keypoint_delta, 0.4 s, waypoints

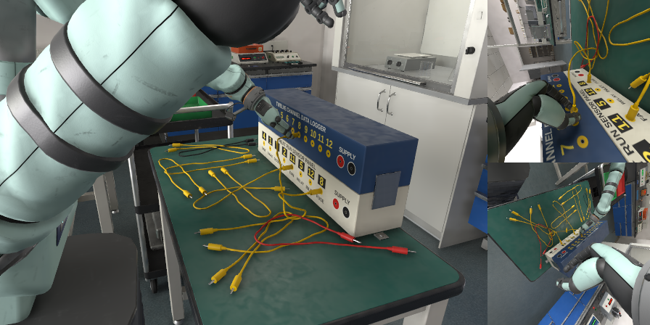R 116 5 503, 54 80 -26, -24 44 87, 8, tips 13 25 105, 13 54 105, 6 37 63. L 117 300 884, 72 68 16, -26 5 96, 2, tips 15 -29 104, 14 -49 105, 5 -38 52. Base. Camera 458, 0 39 92, 100 1 0

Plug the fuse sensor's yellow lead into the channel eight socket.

R501501501500501503502497495t500500500i500500500m500501499 L501500499499501505501500497t500503500i500497500m500500500 B500500500
